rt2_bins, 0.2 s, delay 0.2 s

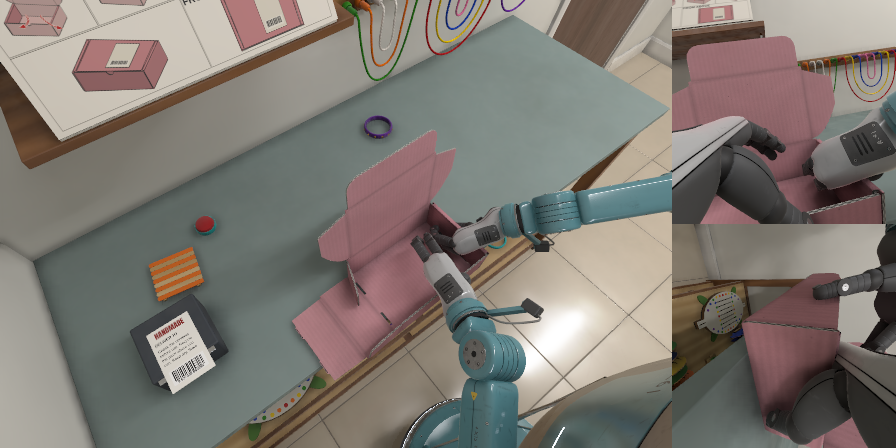R 494 -138 821, 73 -1 -68, 0 100 -1, 4, tips 13 33 123, 21 52 125, 3 52 125. L 430 -69 875, 39 -55 -74, -92 -17 -36, 94, tips 15 8 124, 21 -101 125, 4 -101 125. Base. Camera 278 277 1547, 43 -29 -86, -58 -81 -2

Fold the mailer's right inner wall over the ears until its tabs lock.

0 128 127 127 128 128 128 255 128 128 128 128 128 128 128 128 128 128 128 128 128 128 128 49 128 128 128 128 128 128 128 128 128 128 128 128
